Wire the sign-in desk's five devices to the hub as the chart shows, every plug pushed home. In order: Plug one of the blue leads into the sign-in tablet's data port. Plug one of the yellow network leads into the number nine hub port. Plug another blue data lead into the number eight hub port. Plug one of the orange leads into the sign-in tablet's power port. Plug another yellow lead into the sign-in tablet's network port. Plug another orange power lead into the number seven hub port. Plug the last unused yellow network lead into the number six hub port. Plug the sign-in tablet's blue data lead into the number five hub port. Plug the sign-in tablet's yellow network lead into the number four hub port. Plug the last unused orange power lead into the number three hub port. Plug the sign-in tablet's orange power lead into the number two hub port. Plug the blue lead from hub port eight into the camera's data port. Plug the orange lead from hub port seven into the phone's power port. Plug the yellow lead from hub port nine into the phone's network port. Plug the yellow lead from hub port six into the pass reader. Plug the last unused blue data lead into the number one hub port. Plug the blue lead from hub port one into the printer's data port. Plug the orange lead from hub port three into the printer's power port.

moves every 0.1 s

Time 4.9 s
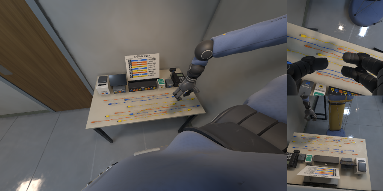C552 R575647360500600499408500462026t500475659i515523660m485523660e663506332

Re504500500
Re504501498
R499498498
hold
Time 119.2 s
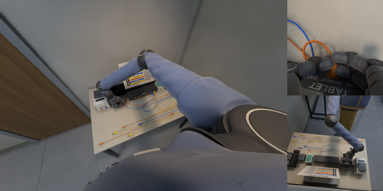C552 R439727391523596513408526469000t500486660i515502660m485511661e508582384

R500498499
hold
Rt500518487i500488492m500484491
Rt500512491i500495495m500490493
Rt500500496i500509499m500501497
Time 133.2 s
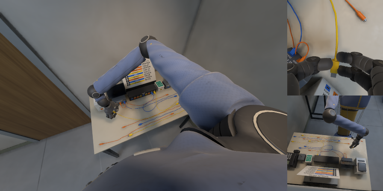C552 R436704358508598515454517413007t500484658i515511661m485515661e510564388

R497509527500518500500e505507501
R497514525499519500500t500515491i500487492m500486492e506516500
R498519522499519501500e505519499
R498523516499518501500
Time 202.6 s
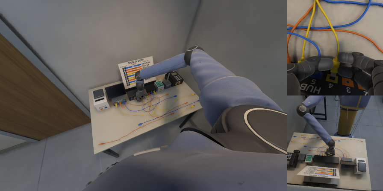C552 R498726412506599509414510450007t500485658i515513660m485516661e582581390

R497498504
R497498503
R498499502
R498499502500500500500
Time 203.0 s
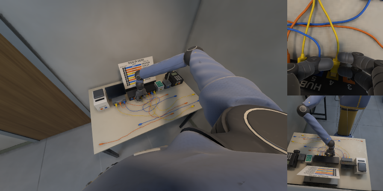C552 R497726414506599509414510450007t500485658i515513660m485516661e581581390

R498498502e495499501
hold
hold
hold
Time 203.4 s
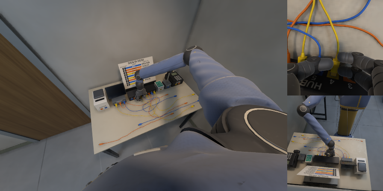C552 R497727415506599509414509450007t500485658i515513660m485516661e580580391

R498498502
R497498504
R496498507
R495498508
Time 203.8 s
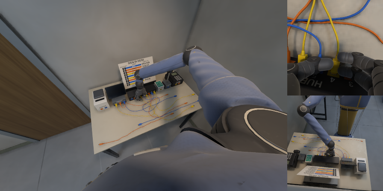C552 R496727416506599509414509450007t500485658i515513660m485516661e579580391

R494497509
R494498510
R495498507
R496498506
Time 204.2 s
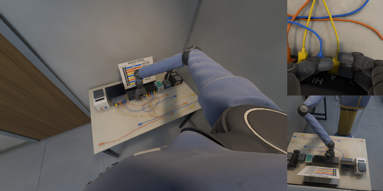C552 R496727418506599508414509450007t500485658i515513660m485516661e578581392

R497498502
R499499499
R499499498
hold
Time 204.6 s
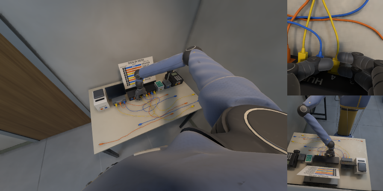C552 R496727417506599509414510450007t500485658i515513660m485516661e579581391

hold
R499498498t500515490i500488492m500484491
Rt500506495i500496496m500493495
R498499497t500496500i500505499m500502498
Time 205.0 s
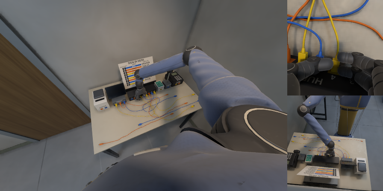C552 R496726417506599509414509450008t500485658i515513660m485516661e579581390

Rt500492501i500508500m500506499
R497498497t500491501i500509501m500507500
Rt500493501i500505501m500505501
Rm500501500
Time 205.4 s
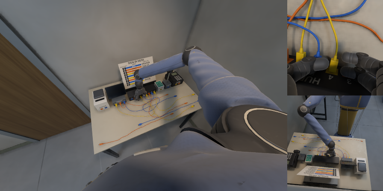C552 R495726416506599509414509450023t500476658i515521660m485522660e579581391

Rt500499500
R499495499
R500491498
R501485495t500501500
R503480491e507489501
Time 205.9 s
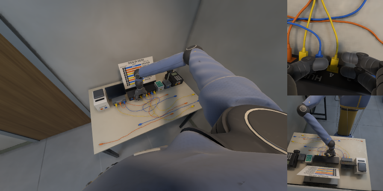C553 R496723416506599509414509450023t500476658i515521660m485522660e580579390

R505475485e510485501
R508474480t500501500
R505482486
hold
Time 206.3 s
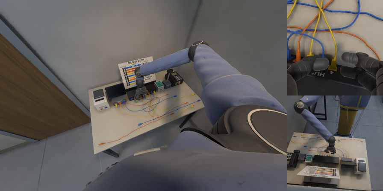C552 R498714410505599509414509450022t500477658i515521660m485522660e586573391

R499499499499500499500
R499499499
R501497498t500498500i500502500m500502500
R510492493500502500500
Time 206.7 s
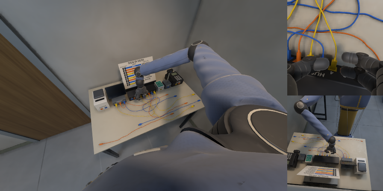C553 R498714409506599508414510450023t500477658i515522660m485522660e585573391

R519488488500504500500
R524486485500509501500
R526486484500515501500
R528488483499517500500
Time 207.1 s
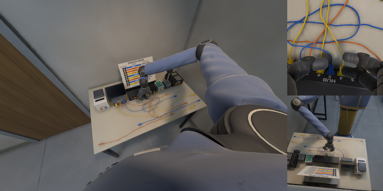C552 R508709404506599508408509462026t500475658i515523660m485524660e597571388

R528490482499517500500e527496491
R528492483500518500500e528496490
R529494483500518500500e530499488
R530496482499517501500e531500486
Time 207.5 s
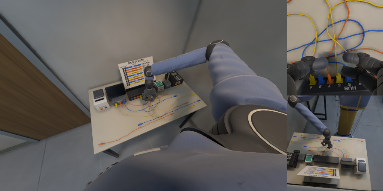C552 R521706397507600506401508488026t500475658i515523660m485524660e609569383

R529497482499517501500
R529498482500518500500
R529499482500518500500
R530499482500517501500
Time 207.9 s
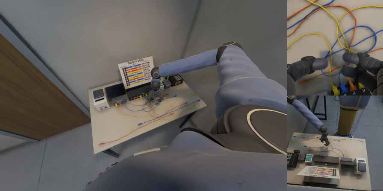C552 R534705389507600504401507515026t500475658i515523660m485524660e622569377

R530499483500517501500
R530500483500518500500
R529500482500518500500e528498481
R529501482500517501500e527496480
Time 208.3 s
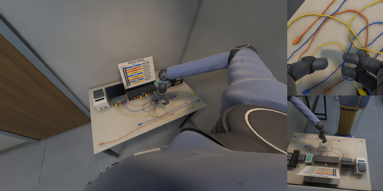C552 R547705382507600502409506541026t500475658i515523660m485524660e635569369

R530502482500517501500
R530504482500517500500
R529506483501518500500
R527509484501518501500
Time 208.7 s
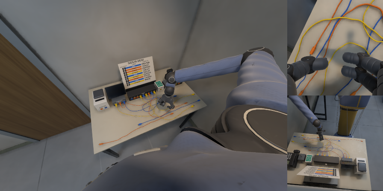C552 R558707376507600501421505561026t500475658i515523660m485524660e646568360

R527512483500517501500
R526514485500517500500
R524517486501517500500
R520517488501515501500
